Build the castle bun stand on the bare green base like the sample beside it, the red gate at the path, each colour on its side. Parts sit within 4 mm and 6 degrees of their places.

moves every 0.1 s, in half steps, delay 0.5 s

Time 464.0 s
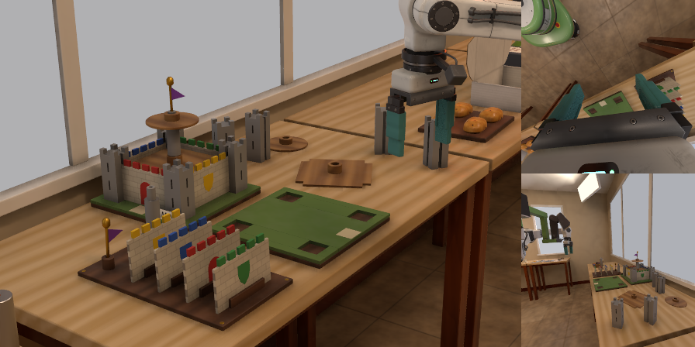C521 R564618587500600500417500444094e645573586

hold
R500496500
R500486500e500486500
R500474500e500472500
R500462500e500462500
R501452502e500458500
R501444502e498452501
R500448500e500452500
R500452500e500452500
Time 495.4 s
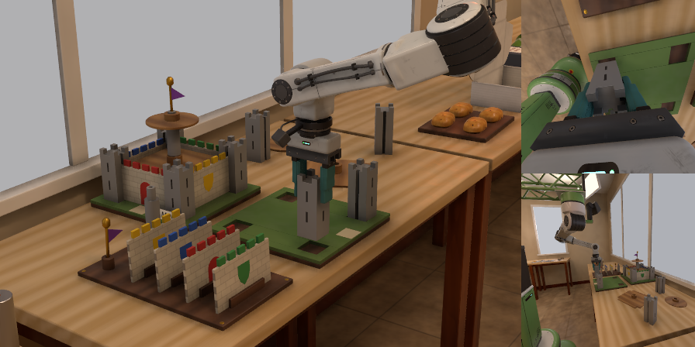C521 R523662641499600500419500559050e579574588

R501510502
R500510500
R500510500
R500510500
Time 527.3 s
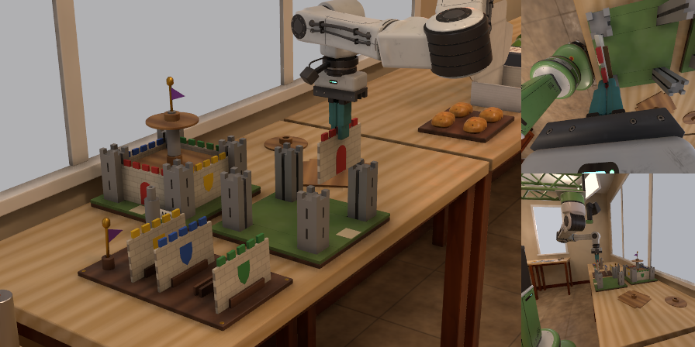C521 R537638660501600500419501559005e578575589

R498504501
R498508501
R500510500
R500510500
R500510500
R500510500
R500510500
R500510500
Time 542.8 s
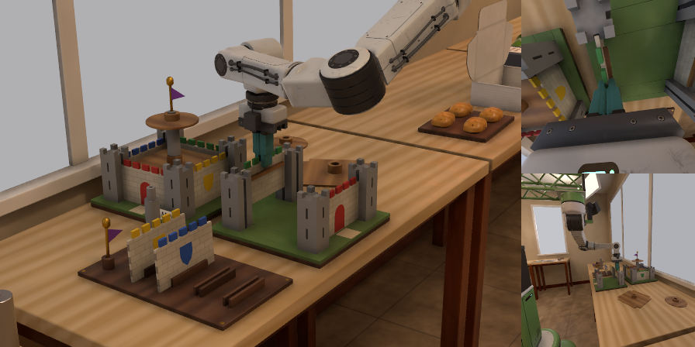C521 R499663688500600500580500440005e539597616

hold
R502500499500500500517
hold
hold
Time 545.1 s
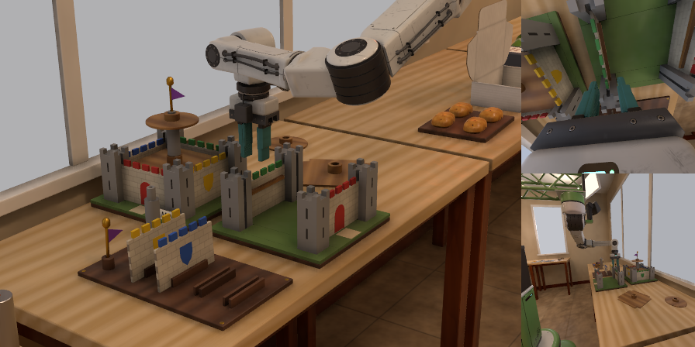C521 R493654678500600500580500440034e541592612

R468508438
R459512420
R451516406499498498500e497492499
R447518399e489490504
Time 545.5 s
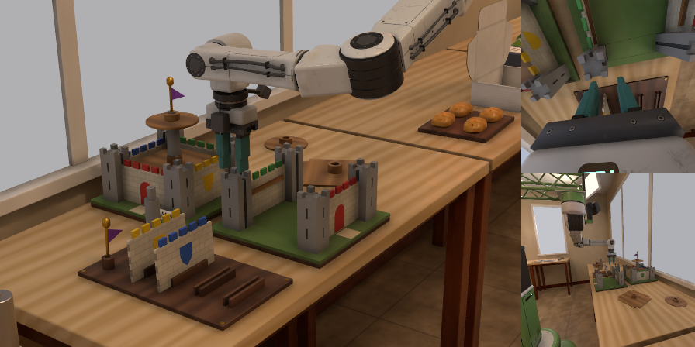C521 R482653656502600499580498440034e546587605

R448516401497500499500e484492509
R452516408e480496513
R463512429e480496513
R476508452
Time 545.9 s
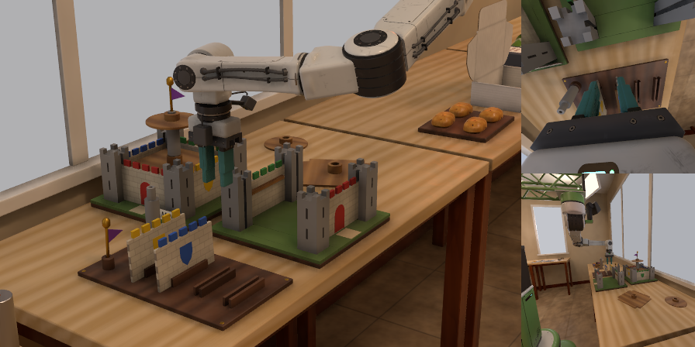C521 R476655643502600499580498441034e547587605

R488504477
hold
hold
R500498500
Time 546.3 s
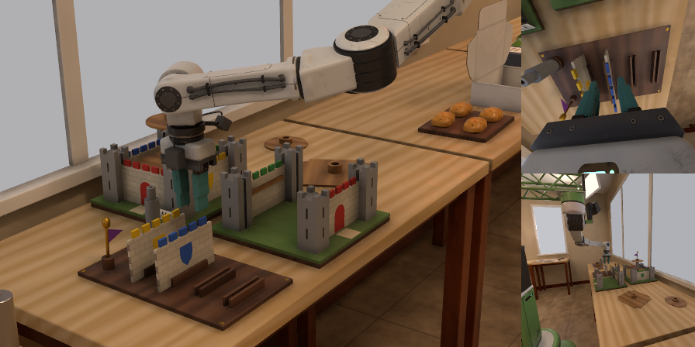C521 R465659622503600498581496441034e543585607

hold
hold
hold
R497514495
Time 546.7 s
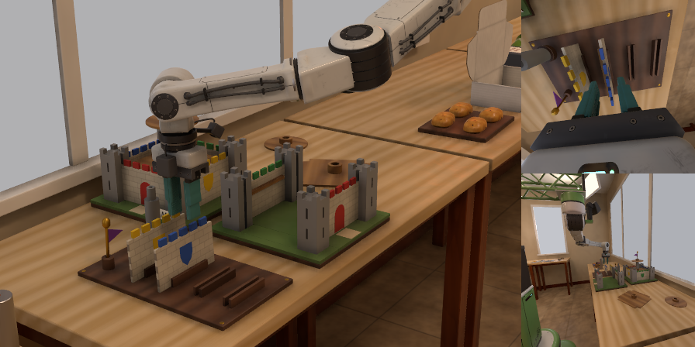C521 R463660618503600498581496441034e541585608

R495528491499500498500
R496538493
R496540497
R499540498
R500532500
R500518500
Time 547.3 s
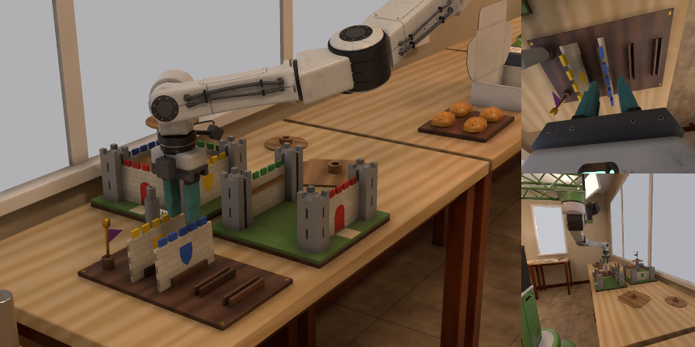C521 R462663617503600498581496441034e540586609

R500506500
hold
R500500500500500500466
hold
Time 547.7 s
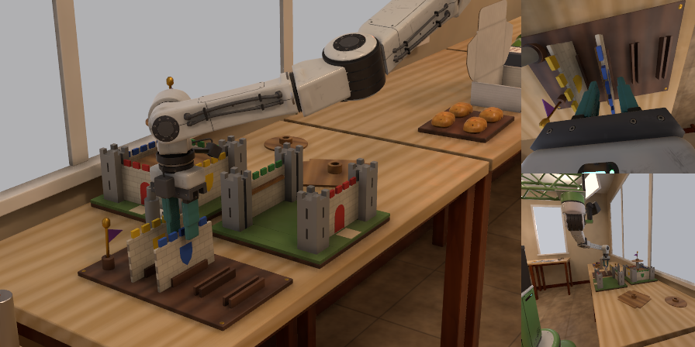C521 R462670616504600497581495441034e539590612

hold
hold
hold
hold
R502498499
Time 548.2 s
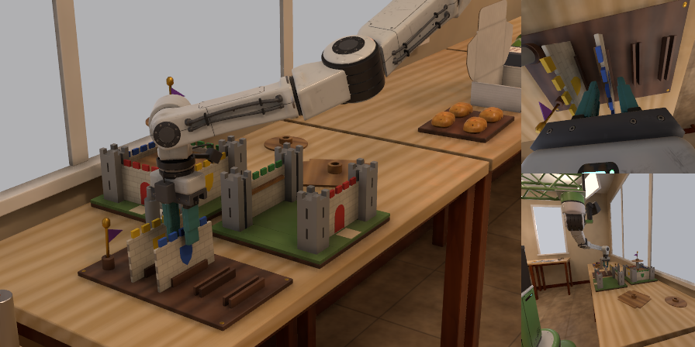C521 R461672616504600497581495441034e539591613

hold
hold
hold
R500480500
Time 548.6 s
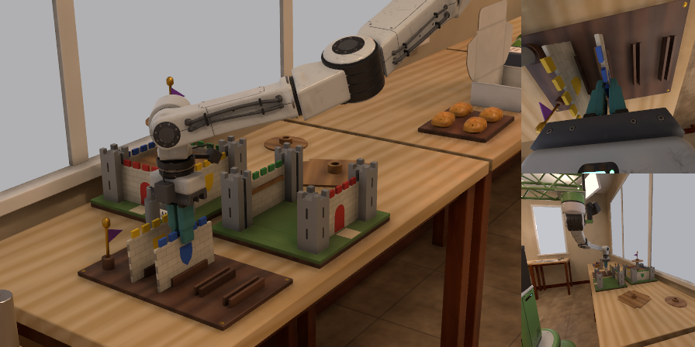C521 R461672616504600497581495441007e539591613

R501460502500502500500
R508442507500508500500e510466476
R519434517502518499500
R533430532502536499500
R549436544503552501500
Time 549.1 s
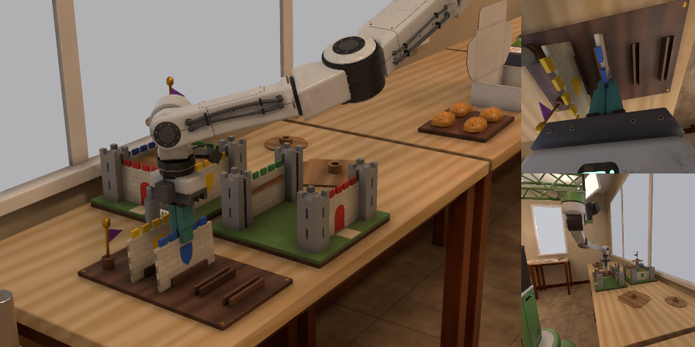C521 R462672616504600497581495441005e539590612

R557440551504560500500
R561440553504562498500e537470468
R560442556504564498500e530462472
R560444556504564498500
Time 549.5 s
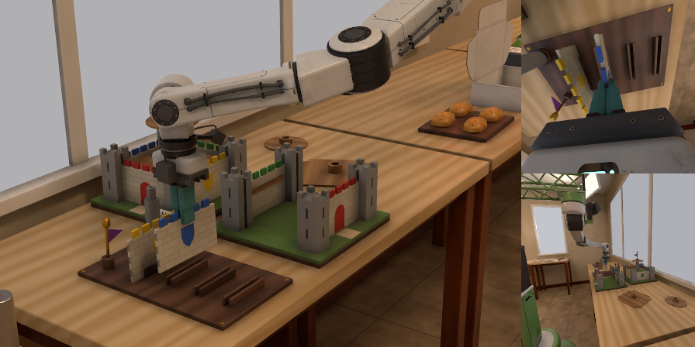C521 R464659619503600497574496433005e543584606

R559448554502564499500
R560450556503564501500
R559458554503564501500
R559466554502564499500e515480490
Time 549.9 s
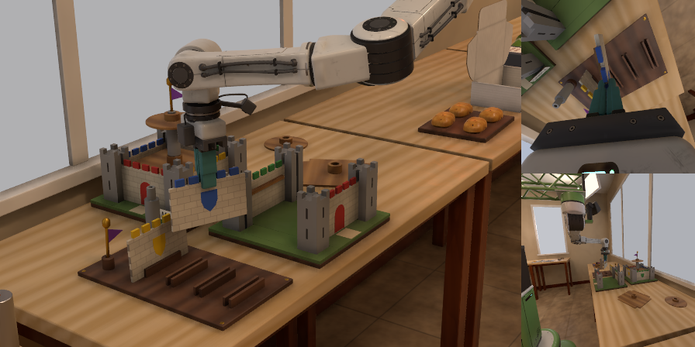C521 R476646630502600498539497408005e552577599

R557478553502562499500e510482492
R552488549503556501500e507490496
R542502539503544501500e504502500
R531514528502532499500e503510501
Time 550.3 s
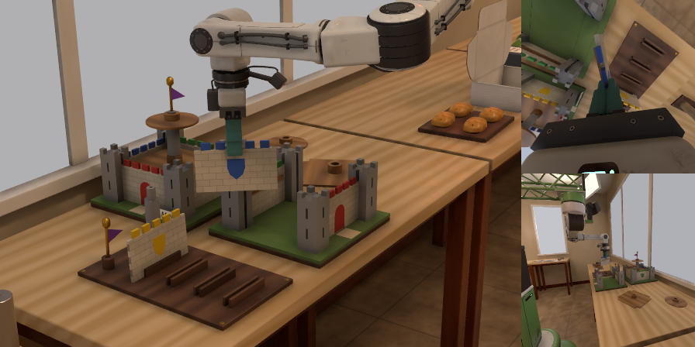C521 R489635641501600499492499400005e557572595

R518530515502518499500e503514501
R507536508500508500500e501520502
R501524502e499514503
R500508500
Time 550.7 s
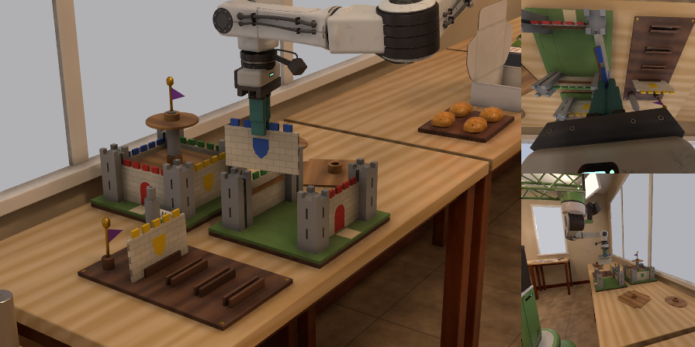C521 R501631652500600500451500413005e559570594

hold
hold
hold
hold
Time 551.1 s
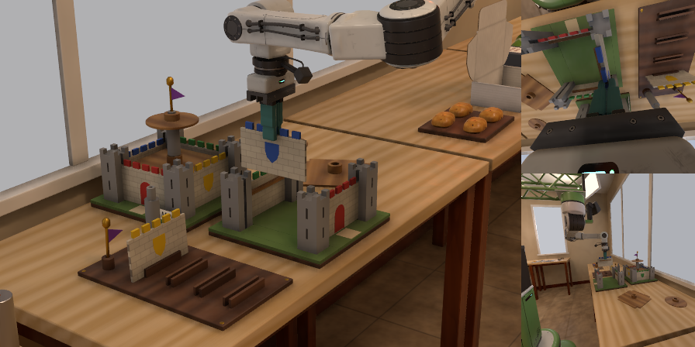C521 R504638655500600500441500420005e559573594

hold
R500500500
R499504503
R499508503
R501510502
R500510500
R500510500
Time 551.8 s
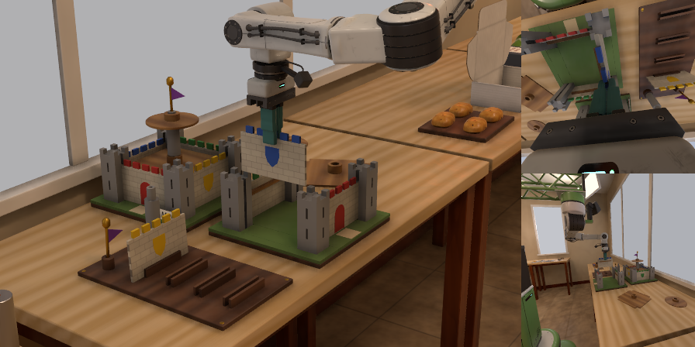C521 R504638655500600500441500419005e559573594

R500510500
R502510499
R500510500
R500510500
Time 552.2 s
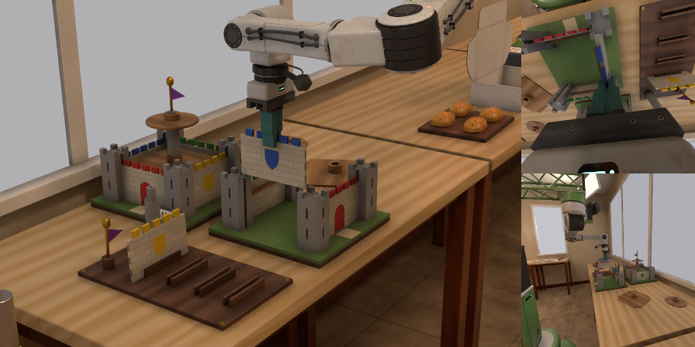C521 R504640655500600500441500419005e559575595

R500512500
R500510500
R500506500
hold
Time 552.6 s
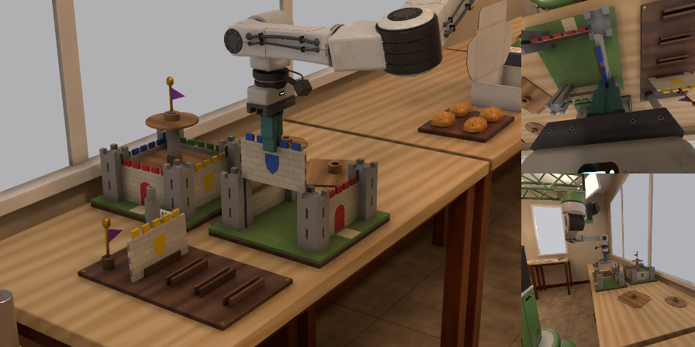C521 R504643655500600500441500419005e559576595

hold
hold
R502518499
R502538499
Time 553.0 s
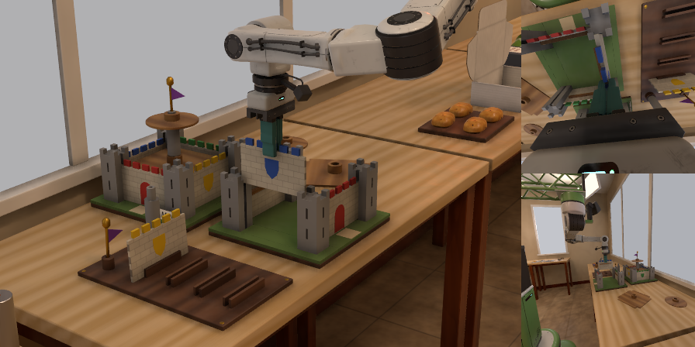C521 R503645655500600500441500419005e559577595

R500552500
R499558503
R501564502
R500564500e502528508
R500556500
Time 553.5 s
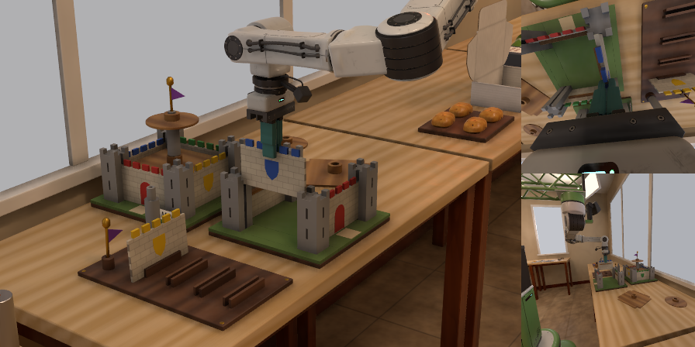C521 R504646655500600500441500419005e559578595

R500546500
R502532499
R500520500
R500508500
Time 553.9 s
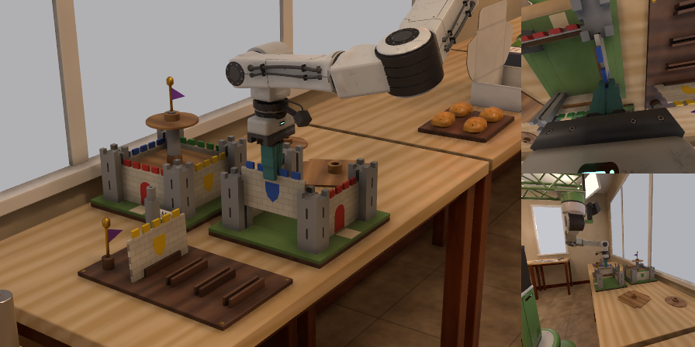C521 R504659656500600500441500419005e560586597

hold
hold
R500502500500500500517
hold
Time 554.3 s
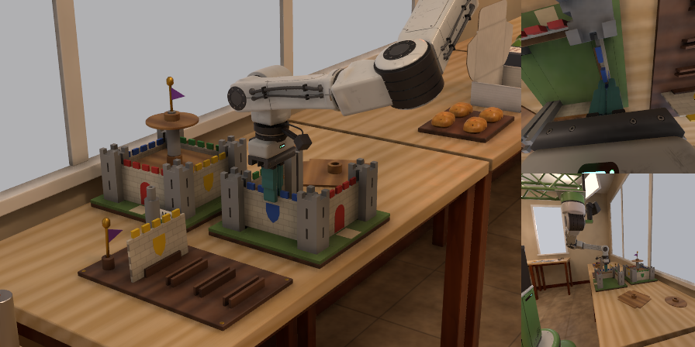C521 R504670655500600500441500419005e560591599

hold
hold
hold
hold
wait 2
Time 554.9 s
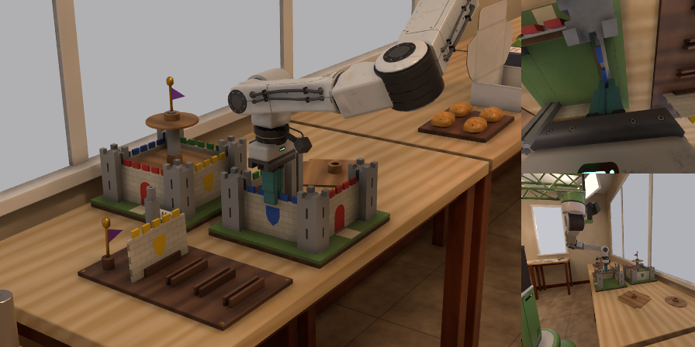C521 R504670655500600500441500419008e560591599

hold
hold
R502476499
R499456498500502500512
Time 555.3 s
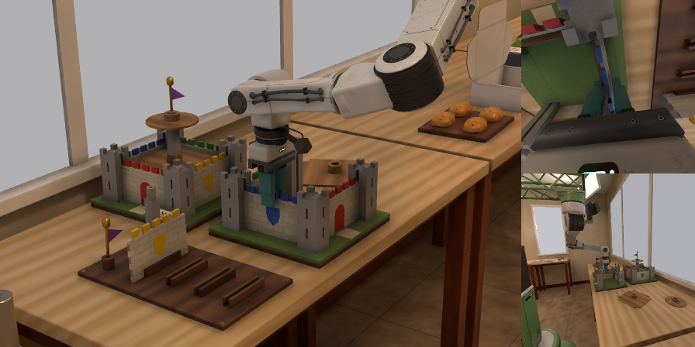C521 R504670655500600500441500419022e560591599

R493446495500506500500
R483450493500512500500
R465464482500528500500
R445482471499544498500
R429494461499556498500
R420500457501564497500e455476518
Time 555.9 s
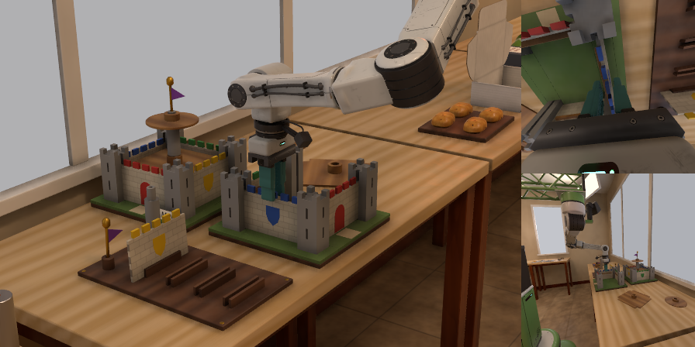C521 R504666655500600500440500420022e560589598

R416502455501568497500e452480521
R414504456500568500500e453488526
R415504457500568500500e453494530
R416502455500570500500e450494534
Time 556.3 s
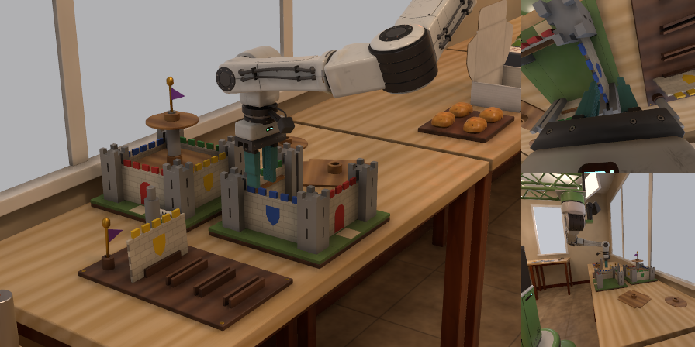C521 R494658650501600500422500437034e554582599

R416502455500570500500
R416502455500568500500
R420504457499564498500
R427504462499560498500
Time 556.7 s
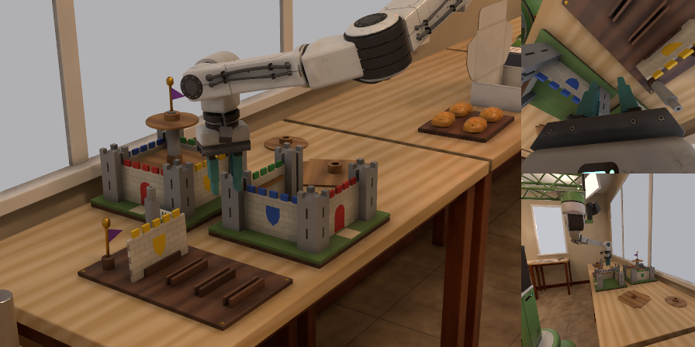C521 R479659642502600500403502475034e546579602

R443502470500548500500
R461502478500532500500
R480502488500516500500
hold
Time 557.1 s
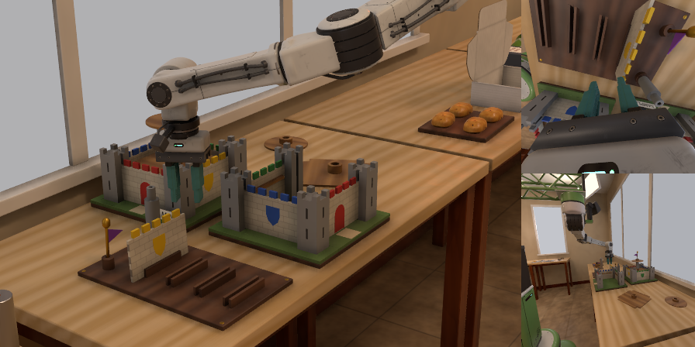C521 R458659631503600499405503531034e532579614

hold
hold
hold
hold
